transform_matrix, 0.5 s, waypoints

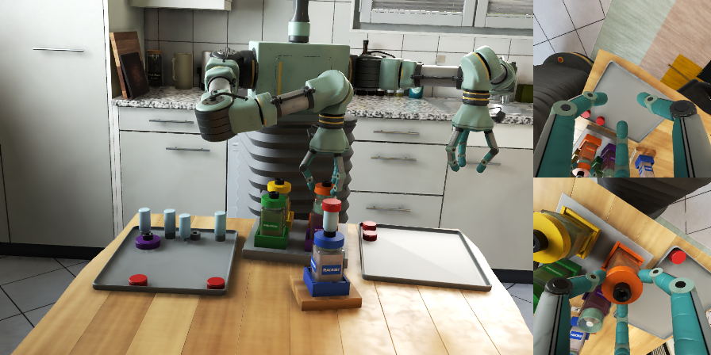R 385 -1 142, 0 0 -100, 25 97 0, 51, tips 0 -33 146, 29 17 146, -29 17 146. L 441 334 209, 0 0 -100, 71 71 0, 49, tips 0 33 147, 28 -16 147, -28 -16 146. Base. Camera 1587 -380 525, -94 18 -28, 18 98 4
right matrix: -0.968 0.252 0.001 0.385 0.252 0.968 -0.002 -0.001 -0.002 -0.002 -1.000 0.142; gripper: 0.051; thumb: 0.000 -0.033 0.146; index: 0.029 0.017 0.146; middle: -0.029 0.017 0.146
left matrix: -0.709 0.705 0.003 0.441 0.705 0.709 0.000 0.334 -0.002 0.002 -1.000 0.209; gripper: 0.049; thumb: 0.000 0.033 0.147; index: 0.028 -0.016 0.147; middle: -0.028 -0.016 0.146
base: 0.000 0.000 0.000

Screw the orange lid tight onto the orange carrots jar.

right matrix: -0.949 0.317 0.002 0.385 0.317 0.949 -0.003 -0.001 -0.003 -0.002 -1.000 0.142; gripper: 0.036; thumb: 0.000 -0.025 0.144; index: 0.016 0.011 0.142; middle: -0.018 0.011 0.142
left matrix: -0.702 0.712 0.006 0.441 0.712 0.702 -0.004 0.334 -0.007 0.002 -1.000 0.209
